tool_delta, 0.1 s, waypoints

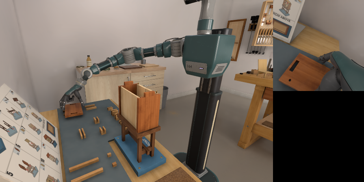R -389 380 800, 10 97 -21, -90 0 -44, 96, tips 15 -12 123, 24 105 124, 6 106 126, -10 40 66, -21 39 60. Base. Camera 418, 1 32 95, 100 -2 0

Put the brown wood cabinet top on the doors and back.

R498500511499500502500t500500500i500500500m500500500r500500500l500500500 B501500499
